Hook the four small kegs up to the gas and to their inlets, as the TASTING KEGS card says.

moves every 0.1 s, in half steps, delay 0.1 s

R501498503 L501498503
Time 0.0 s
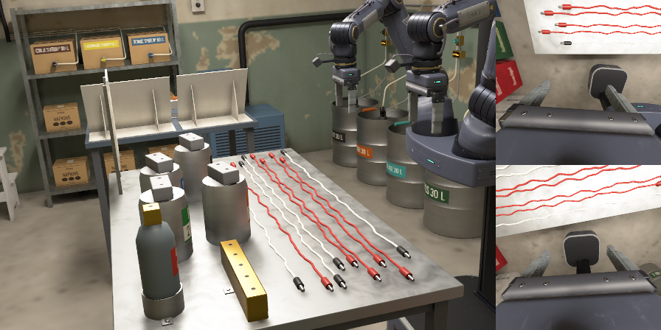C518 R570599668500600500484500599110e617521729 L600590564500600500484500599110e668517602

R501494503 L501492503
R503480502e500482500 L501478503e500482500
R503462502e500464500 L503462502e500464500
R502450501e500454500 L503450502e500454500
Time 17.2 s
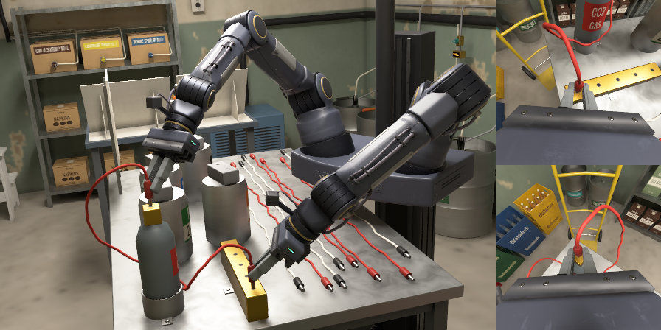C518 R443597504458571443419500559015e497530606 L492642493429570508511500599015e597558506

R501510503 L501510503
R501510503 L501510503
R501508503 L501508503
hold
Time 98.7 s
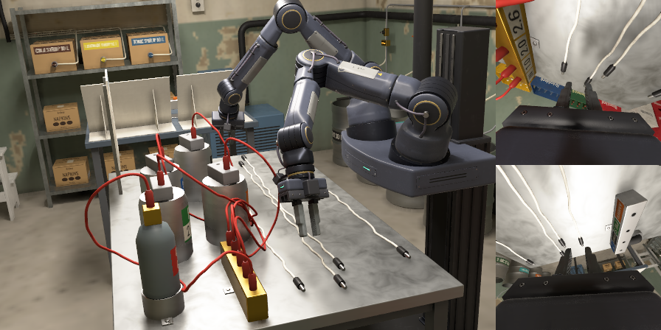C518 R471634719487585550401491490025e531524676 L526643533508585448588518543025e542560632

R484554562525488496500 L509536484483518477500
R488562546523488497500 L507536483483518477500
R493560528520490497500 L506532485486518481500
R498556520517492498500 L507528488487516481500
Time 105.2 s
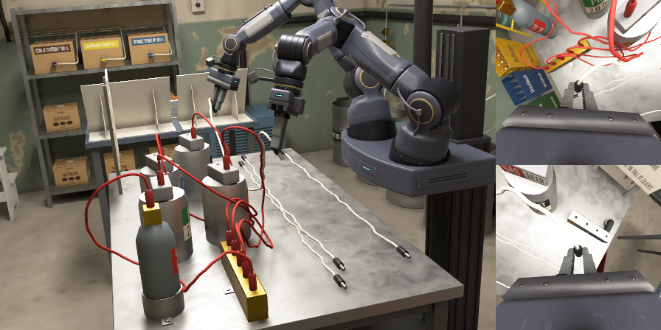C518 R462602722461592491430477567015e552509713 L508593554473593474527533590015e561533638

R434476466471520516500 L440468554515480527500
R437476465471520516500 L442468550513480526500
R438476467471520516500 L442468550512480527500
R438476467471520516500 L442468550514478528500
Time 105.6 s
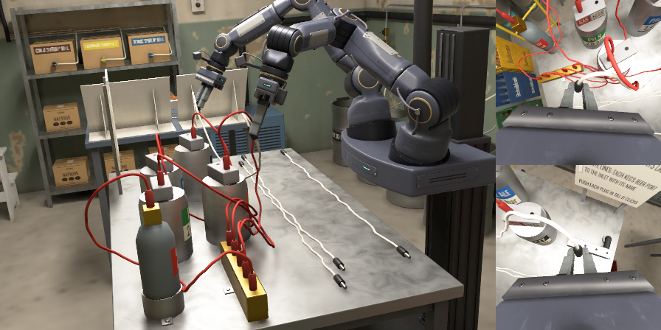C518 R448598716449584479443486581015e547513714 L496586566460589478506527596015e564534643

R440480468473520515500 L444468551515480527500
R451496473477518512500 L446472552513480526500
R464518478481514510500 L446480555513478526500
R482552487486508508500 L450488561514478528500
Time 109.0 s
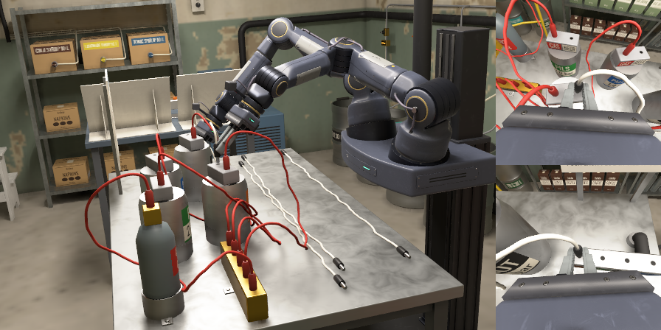C518 R437642710436571471458500591015e529543737 L472605593433571476467500594015e568556661

R501508498 L504510497
R503510499 L504510497
R503510499 L503510499e496510500
L503508499e496510500
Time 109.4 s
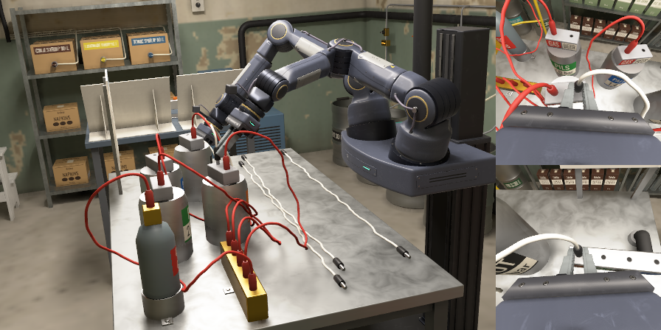C518 R437644710436571471459500591015e529545738 L472607593433570476467500594015e568557661

Le497508501
hold
hold
hold
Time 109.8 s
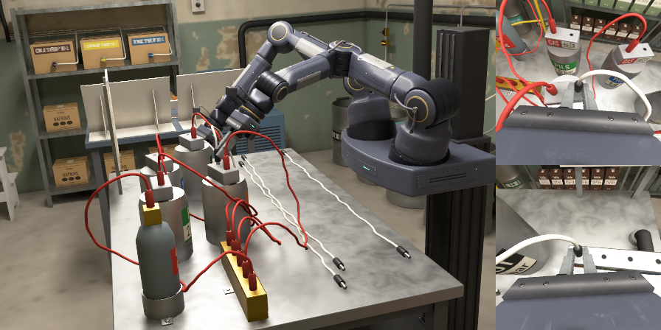C518 R437644710436571471459500591015e529546738 L472608593433570476466500594015e568558661

R503506499 L503506499
R503514499 L503512499
R503518499501500498500 L503518499
R503522499 L503522499502500497500
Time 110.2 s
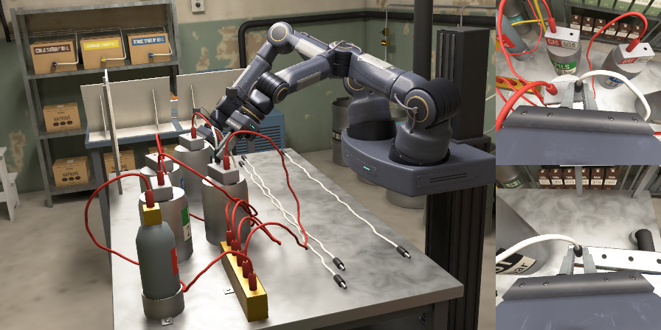C518 R437645710435571471459500591015e529547739 L472609593433570476466500594015e567559661

R503528499 L503526499
R503526499 L501526498
R503514499 L503512499
R503504499 L503504499500502496500
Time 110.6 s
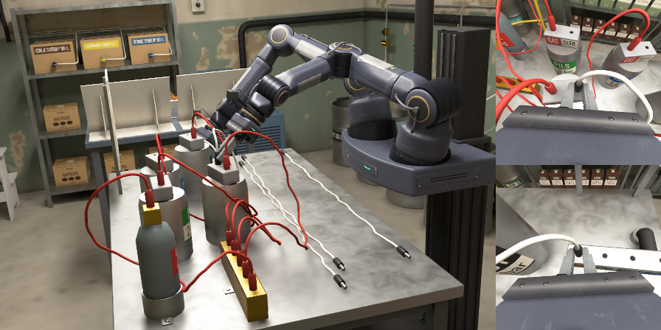C518 R437647710435570471459500591015e528550740 L472610593432570476466500594015e567559661

R503498499 L503498499
R503496499501500498500 L504496497501500498500
R503494499 L504494497
hold
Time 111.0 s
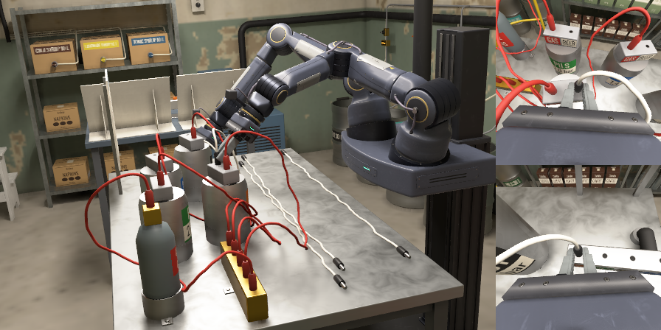C518 R437647710436571471459501591015e528548739 L472610593433571476467501594015e567558661

hold
R503494499502500501514 L504494497500500500514
R503494499501500503510 L503494499499500502510
hold
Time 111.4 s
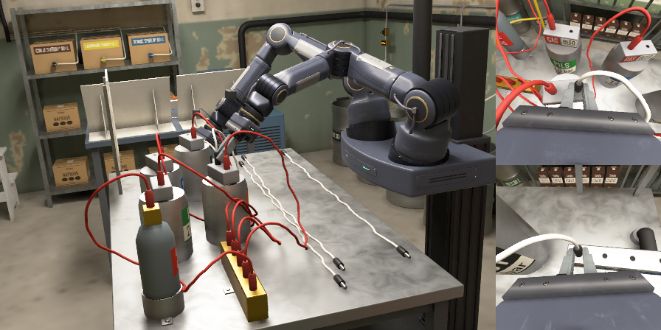C518 R437647710436571471459500591015e528548739 L472610593434571477467500594015e567558661

hold
hold
L504502497
R507500499 L507500499
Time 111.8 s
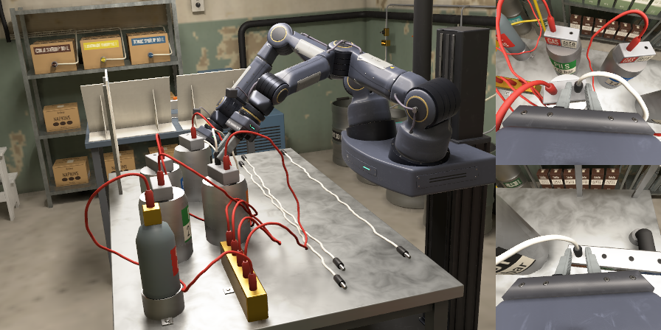C518 R437646710435571471459500591025e529548740 L472609593433570476467501594025e567558661

R514496503 L515496502e506504506
R526488510503498499500 L527490508501502498500e516498512
R536482513506496497500 L545484514498504495500e530490517
R541478516510492494500 L559474517495508488500e540480518
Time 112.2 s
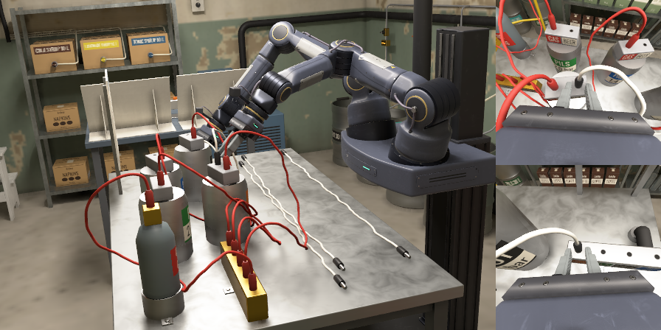C518 R441645711436571471458499591025e530547741 L476608594434571477468501595025e569558662

R542476515517488491500 L568468518491514483500e544474516
R538474514522484489500 L573468518489518478500e543472513
R533470514525482489500 L574466516487522474500e544470511
R533470514527482488500 L572468511486522472500e537470504
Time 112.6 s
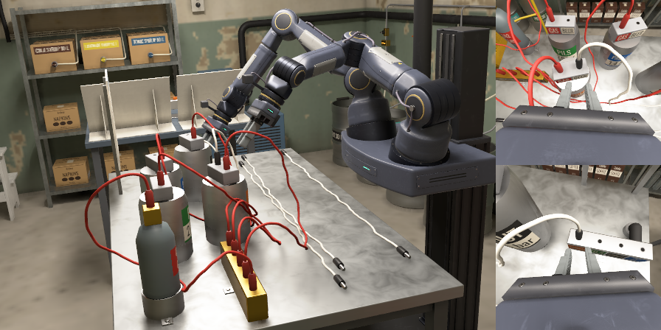C518 R448640715443578475450491586025e533535734 L490602598441578478478511597025e579553666

R532470513528482486500 L568474501486522472500e528472500
R532470513528480486500 L562486484484524471500e512478495
R531472515528480486500 L555502464484524471500
R532478513528482486500 L545516448486522472500
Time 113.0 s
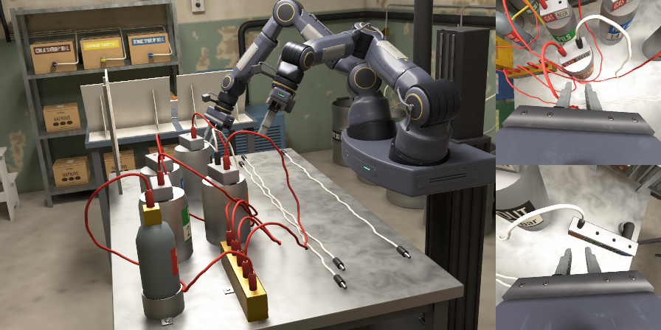C518 R455634718454587484437480575025e534525719 L503598597453586478499524597025e585547666

R534484512528482486500 L541524436486522472500
R540492511528480486500 L538528428486522472500
R542502510527480488500 L538528428486522472500
R543508508527480488500 L538530428486522472500
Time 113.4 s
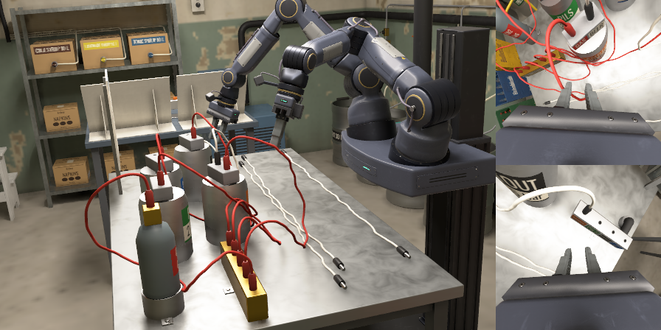C518 R462632721464593497425473561025e535520709 L511603584468591476520532593025e579542661

R543512508528482486500 L538530428485522473500
R543512508528482486500 L537532429485522473500
R544510507528480486500 L536536431485522473500
R546510508528480486500 L537542434486524472500
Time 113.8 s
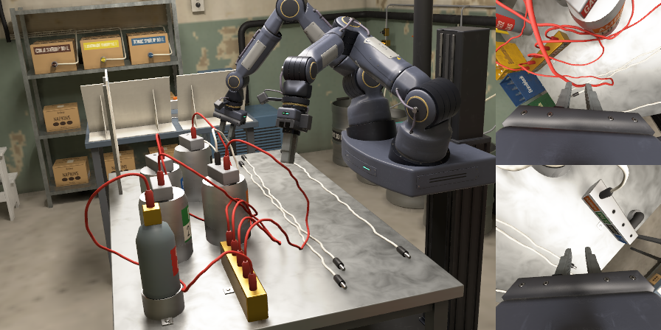C518 R471634723473596511415471544025e535519700 L518610569482594470541535584025e570541654

R546510508527480488500e495506435 L536546435484524471500
R545510509527480488500e494510433 L533548436483522472500
R543510508527482488500e495512435 L533546438485522473500
R541512509528482486500 L533548438485522473500
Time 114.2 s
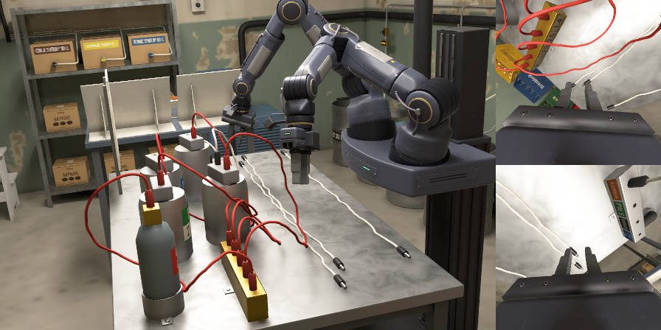C518 R480637725479594527407472525025e535519687 L525620556495592461562533571025e560545648

R534514510528482486500 L533548438485522473500
R525520512528480486500 L533548438485522473500
R515524513527480488500 L532546440485522473500
R508530514527480488500 L531548441486524472500
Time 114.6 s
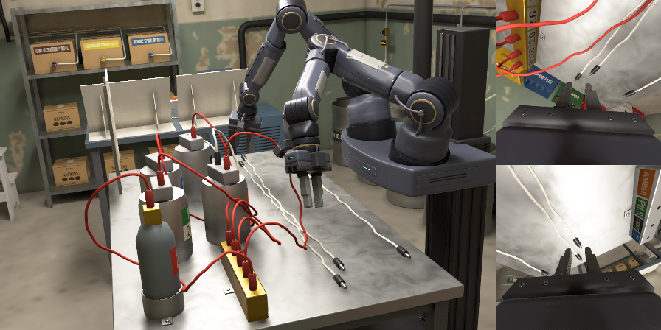C518 R486641727483589542403479506025e532524674 L531630543506588452578526557025e551551642

R503534515527482488500 L528552447486524472500
R498536515528482486500 L524556454485522473500
R498534515528480486500 L517562461485522473500
R498532515525482489500 L512562470487522474500
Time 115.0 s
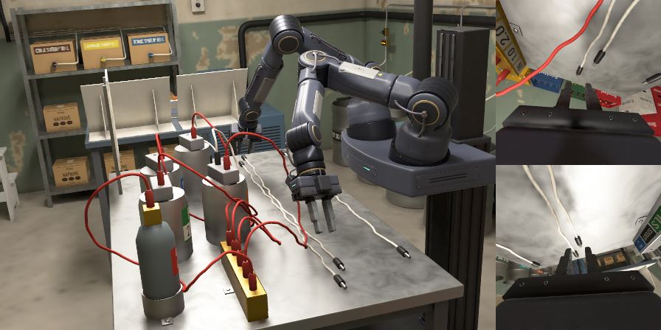C518 R486648730485581557401489490025e527538660 L536641532514580442590514541025e544562637

R501530514524484490500 L511560476488520477500e488582505
R501522510518486492500 L507546483489516482500e497580510
R499514506515490494500 L506532490493512487500e501566510
R500506504508494498500 L503516495497506494500e503540506
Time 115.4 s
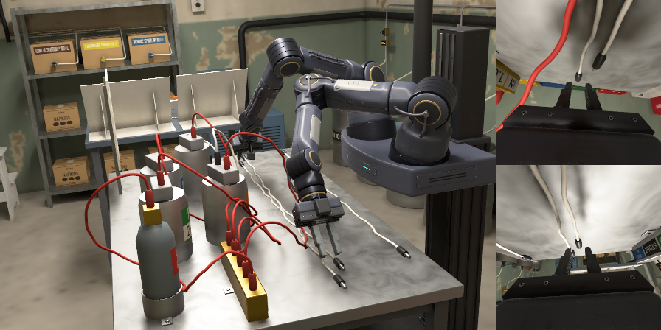C518 R486654733483572567403499477025e525553649 L537653527518572433596501527025e541578637

R502502501503498499500
L503502499
hold
hold
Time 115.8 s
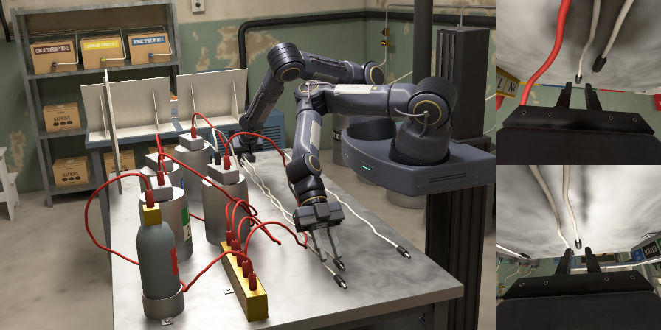C518 R485654733483571569403500476025e525556647 L537655527518571432597500526025e542583638

R499504511 L506504490
R497510521 L509510480
R496518528 L510516474
R495520529 L509520471500502500500
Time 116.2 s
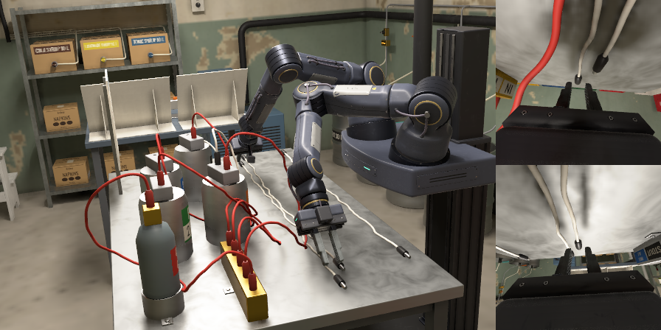C518 R485656736483571569403500476025e523557649 L538656524518571432597500526025e541583636

R493522528 L509522471
R495520525 L509522475
R495516520 L507518479
R499512513 L506512485
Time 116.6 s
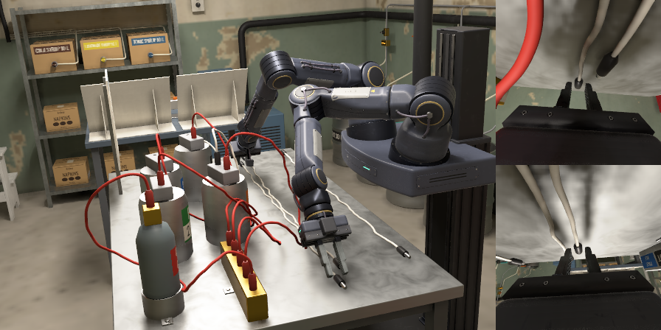C518 R483661742483571569403500476025e519562653 L540661519518571432597500525025e537584629

R500508509 L505508491
R500504504 L502504497
hold
L503500499
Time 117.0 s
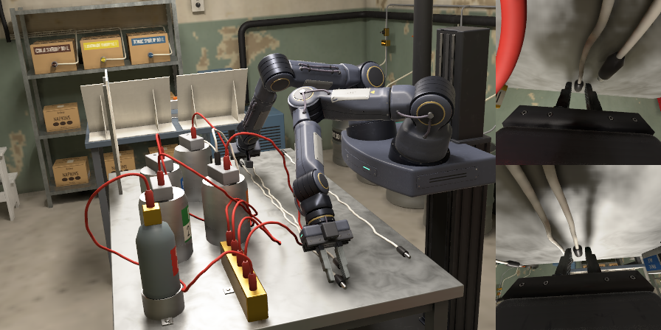C518 R483663743483571569403500476025e517564655 L540663517518571432597500525025e536585626

R503498499500500500475 L503500499500500500475
hold
hold
hold
hold
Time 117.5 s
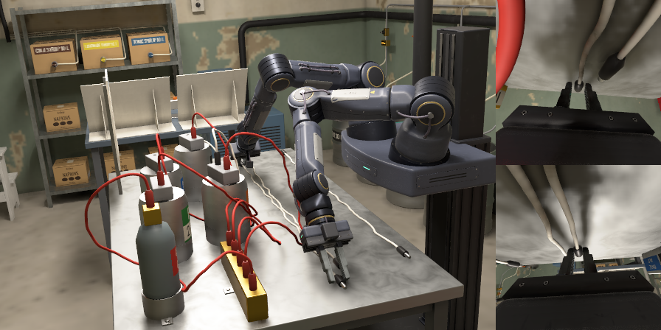C518 R483663743483571569403500476016e517564655 L540663517518571432597500525018e536586626

hold
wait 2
R503488495 L502486505
R505474491497500501500 L500472512501498503500
R506458485494504503500 L496450519504496505500
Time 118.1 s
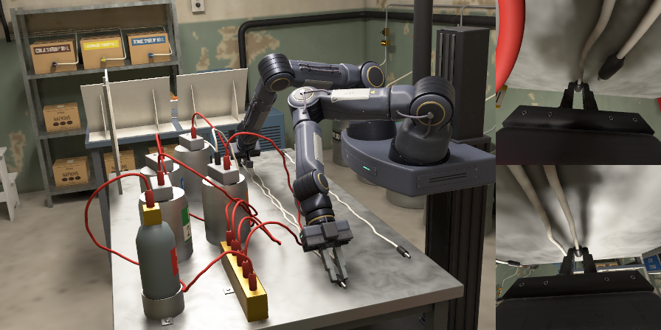C518 R483662743483571569403500476015e518564654 L540662517518571432597500525015e537585627

R507446479487508507500 L495432525507494508500
R507438474482514508500 L493416528511490513500
R507438476476518510500 L492410530515488518500
R506440478473520512500 L488408530519486520500
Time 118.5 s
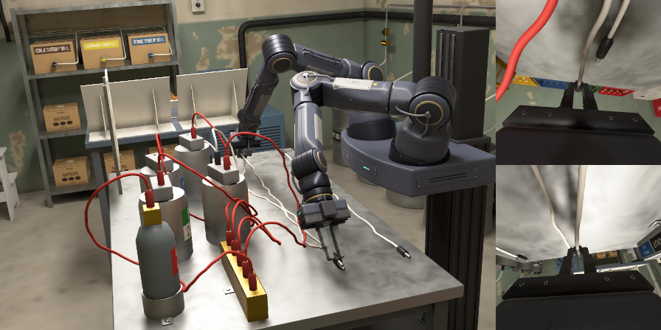C518 R484652739484576563402494482015e521548658 L539649522516575436595505530015e539573631

R507442479472520514500 L486410529519484520500
R502440480472520514500e542418565 L480408528519484520500
R496440482471520516500 L475406527521486521500
R488440484469522515500 L472408526521486521500
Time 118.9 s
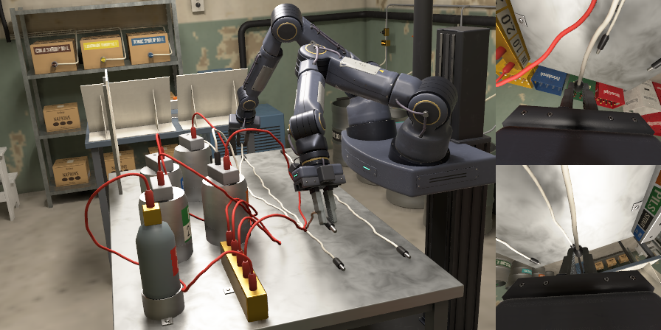C518 R485639734484585550402483498015e529528671 L535630528511585448590513541015e544554631

R485440487470522513500 L469408526519484520500
R479440488472520514500 L468410528519484520500
R476440489471520516500 L468414532520486522500
R476438489469522515500 L464424539520486522500
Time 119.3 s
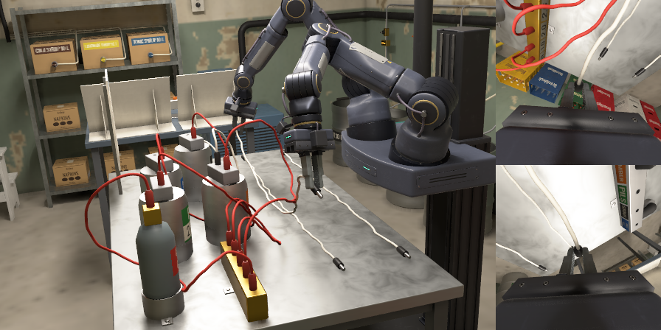C518 R481627732481592533405474518015e539515686 L529610534503592461583519552015e550541630

R478440490470520513500 L458436550519486520500
R475440488472520514500 L449446566519486520500
R474442490472520514500 L445456573519486520500
R467448489469522515500e516494529 L443460578521486521500
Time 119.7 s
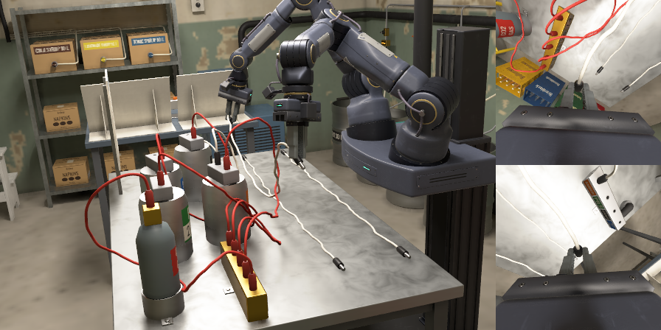C518 R476615729475595516412471538015e548509698 L520596545492596474574523563015e556533632

R460456489470520513500e502502524 L444462576521486521500
R450464488472520514500 L444462576518486521500
R441470487471522516500 L442462580518484521500
R438476488471522516500 L444462576519486520500
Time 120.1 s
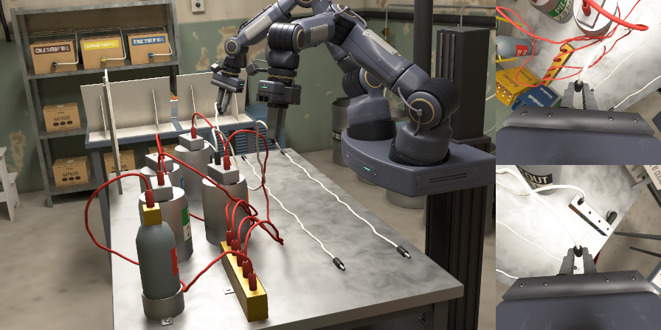C518 R467605727467594500422473557015e549509703 L508588562480597486563524574015e561531636

R438478488472520514500 L440464570521486521500
R436476487471520516500 L432468556521486521500
R436476487471520516500 L421474538520486522500
R438476488471520516500 L413482516520486522500
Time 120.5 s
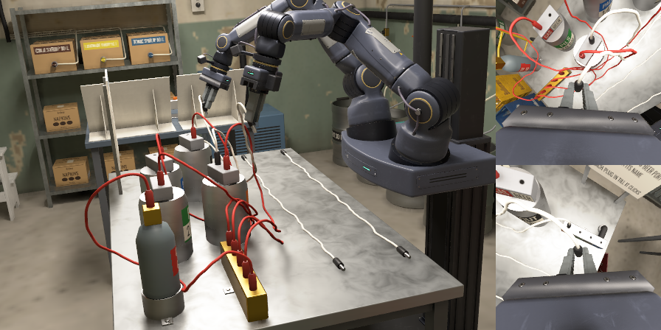C518 R453601725456589487435479573015e544513707 L494581577467594496551521583015e564530638

R436474487469522515500 L404486499520486522500
R437474490472522514500 L403490489518486521500
R441480490472520514500 L400490485518486521500
R451498493476518514500e472526509 L399490484520486522500
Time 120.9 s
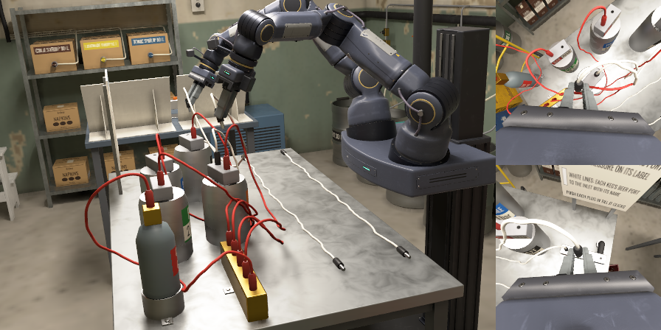C518 R439596723445580476449490585015e539518711 L474578579454589504539516591015e558531631

R463520496481514510500 L400494483520486522500
R481552496487508507500 L399502480520484522500
R498580499493504505500 L400512478520484522500
R511600501 L413532479516486520500
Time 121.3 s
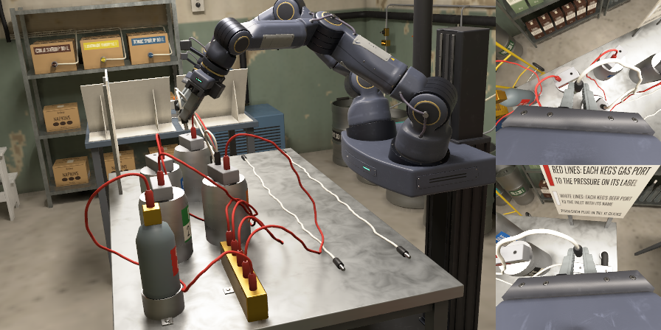C518 R430601722437572471458500591015e533523714 L452577576441580511528508596015e548536619

R517606503 L433554481514490517500e463552468
R517606503 L455574486509492512500
R515600502 L476586489505496507500
R513584501e473548519 L492580493
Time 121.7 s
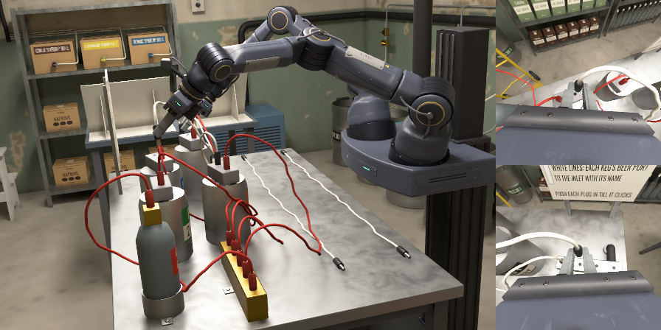C518 R432623723435571471459500591015e528532720 L437587573432572514519500598015e541545612

R509564500 L503568495
R505542498 L505546498
R503524499 L504526497
hold
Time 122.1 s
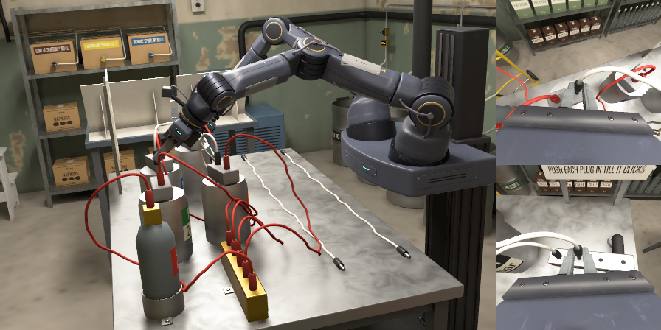C518 R434638723436571471459500591015e524540724 L436602573430570513519500598015e539550612

L504502497
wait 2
R503498499
hold
R504502497 L503502499
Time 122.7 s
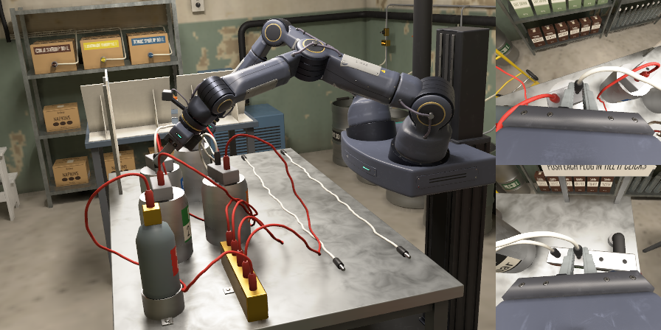C518 R434639723436571471459500591015e524541725 L436603572430571513519500598015e538551612

R505506496 L503506499
R504508497 L504510497
R503508499 L504510497
R503510499 L504510497
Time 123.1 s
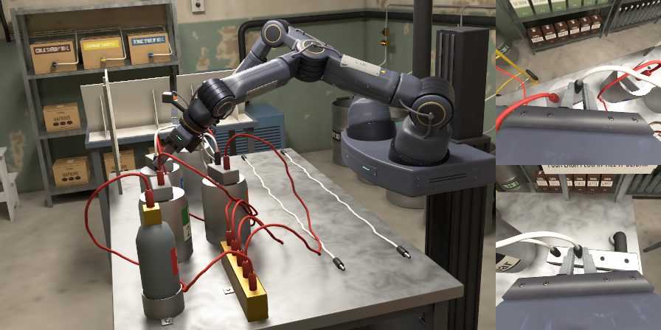C518 R434641723436571471459500591015e524541725 L436605572431571513519500598015e538551612

R503510499 L504510497
R503508499 L504510497
R503508499 L503508499
R503510499 L503508499
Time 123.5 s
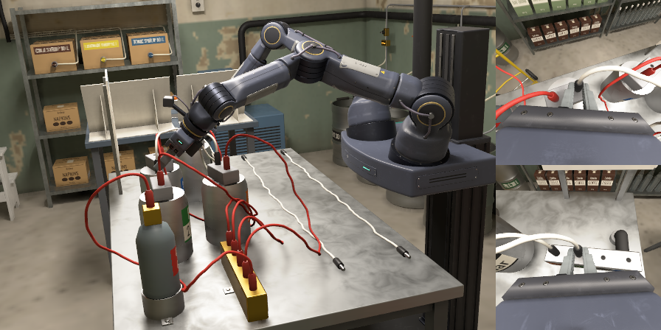C518 R434643723436571471459500591015e523543726 L436607572430571514519500598015e538552612

R503508499 L503508499
L503508499
hold
R503502499
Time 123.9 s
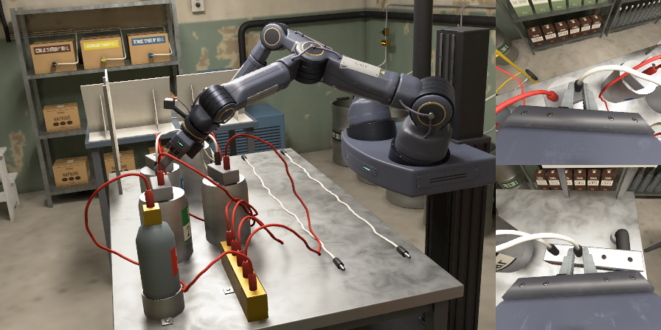C518 R434644723435570471459500591015e523544727 L436608572430570513519500598015e538553613

hold
R503502499 L503502499
R503508499 L503508499
R503514499 L503516499
R503520499499502497500 L503524499501498498500
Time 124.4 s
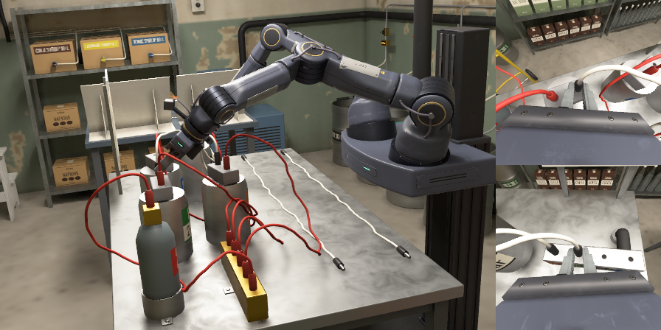C518 R434645723435570471459500591015e523545727 L436609572430570513519500598015e538553613

R503524499 L503528499
R503528499502500497500 L503534499500500496500
R503524499 L503528499
R503514499 L503518499
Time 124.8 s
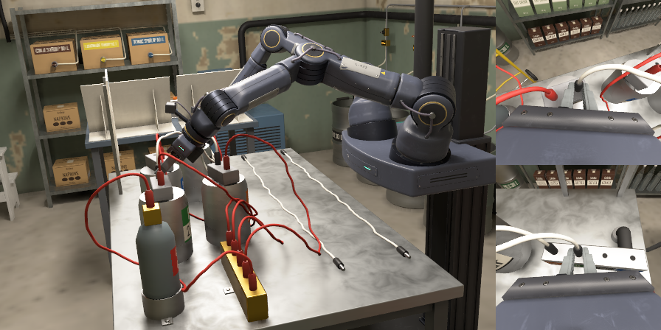C518 R434647723435570470459501591015e522547728 L436610572429569513518500598015e537554613

R503504499 L503506499
R503500499 L503500499
R503496499503500499500 L503496499498500499500
L503494499
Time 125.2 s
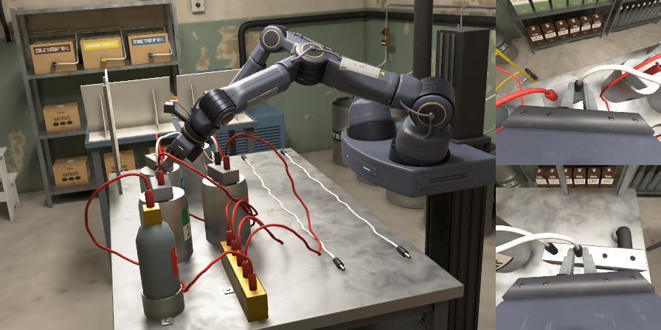C518 R434647723436571471459501591015e522546727 L436610572430570513518500598015e537554612

hold
R503494499
hold
hold
R503496499500500500515 L503496499500500500514
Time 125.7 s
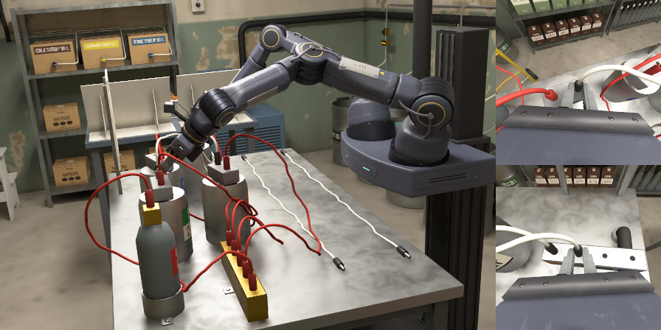C518 R434647723436571471459500591015e522546727 L436610572430571513518500598015e538553613

R503498499500500500510 L503496499500500500510
hold
hold
L504502497
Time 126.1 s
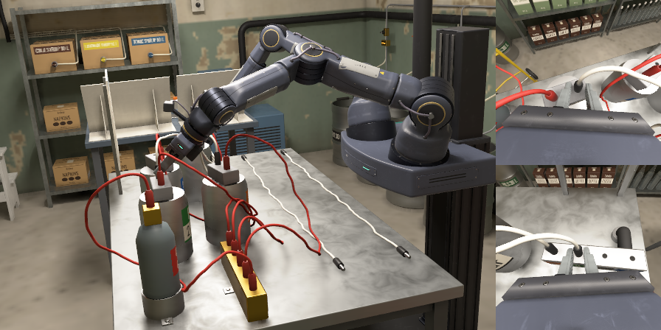C518 R434646723436571471459500591025e522546727 L436610573430571513518500598027e538553613

Le496512500
Le494520506
Le491528509
Le491532511
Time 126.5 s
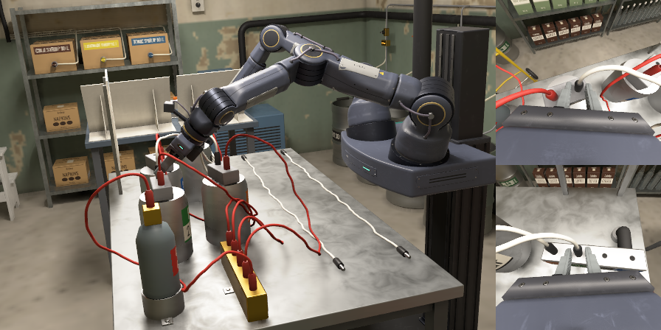C518 R434647723436571471459500591025e522546727 L436610572430571513518500598025e537555614

R509494500 L508496498
R516490504 L518492496
R528484511503498499500 L534480496500502500500
R538480514507496499500 L551472499497504496500
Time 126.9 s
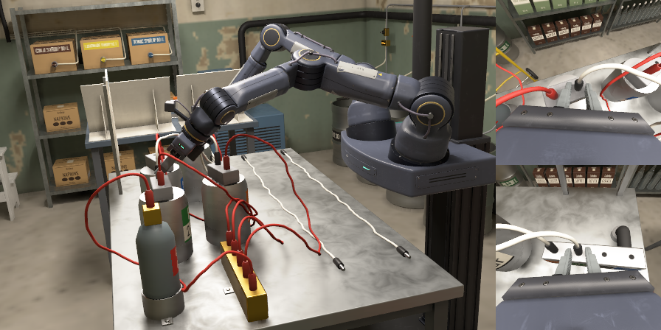C518 R435646723436571471459500591025e523544728 L437610572430571513518500598025e537557616

R543474517514490496500 L566458500493506492500
R545470518518486492500 L574446507491508488500
R541466516524482490500 L581434511488508484500
R538468514526480490500 L582430514486510481500
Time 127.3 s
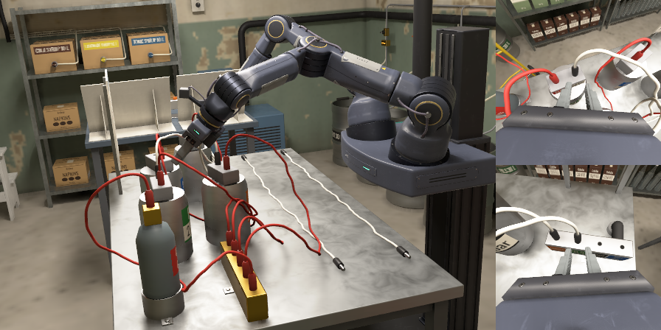C518 R443641727440575473453494588025e528537727 L450601573434575512522503597025e542549622

R535466515529478489500 L582426516484512480500
R535466515529478489500 L582428516484512480500
R535468511527478488500 L580442508484512480500
R537470504529478489500 L582456498483514477500
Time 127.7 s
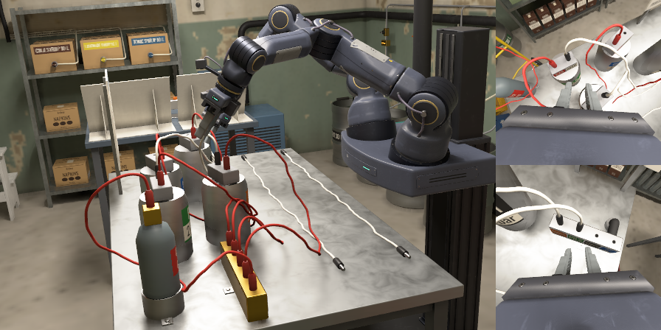C518 R451634731449584481440481578025e531529720 L466587576446584508531510595025e551539629

R536474493529480489500 L579484482481514476500e511494513
R538478482529480489500 L578506468480514475500
R537482475529478489500 L577526456479516472500
R536486472529478489500e509480431 L574534450479516472500
